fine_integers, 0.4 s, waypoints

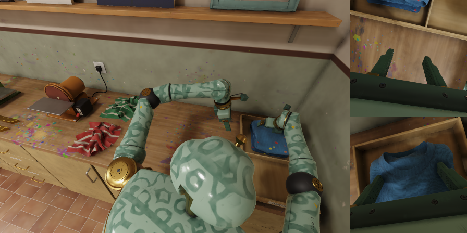R 803 -90 74, 55 21 -81, 36 -93 0, 109. L 582 82 184, 23 -29 -93, -92 -37 -11, 60. Base. Camera -4 -46 738, 58 44 -68, 60 -80 -1
80259,-9032,7447,-28328,-5324,-9282,10904,58166,8166,18376,24489,-16977,5530,6028,0,0,0

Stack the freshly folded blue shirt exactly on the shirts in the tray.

81275,-8655,7330,-28246,-5331,-9513,10910,58215,8169,18363,24486,-16976,5529,6028,12,-16,-1
